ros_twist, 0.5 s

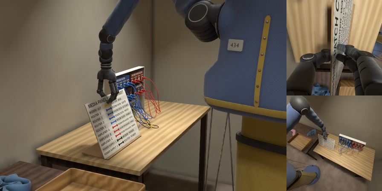R 34 -899 1085, 0 1 -100, -29 96 1, 0, tips 0 -7 176, 15 15 176, -15 16 176. Base. Camera 1307 574 1573, -71 -67 -23, -68 73 0

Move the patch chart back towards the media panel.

twist: {linear: {x: 0.004, y: -0.011, z: 0.001}, angular: {x: 0.00, y: 0.00, z: 0.00}}
gripper: {position: 0.000}
thumb: {thumb_x: 0.000, thumb_y: 0.004, thumb_z: -0.003}
index: {index_x: 0.000, index_y: 0.002, index_z: 0.001}
middle: {middle_x: 0.000, middle_y: 0.000, middle_z: 0.000}
cmd_vel: {linear: {x: 0.000, y: 0.000}, angular: {z: 0.000}}
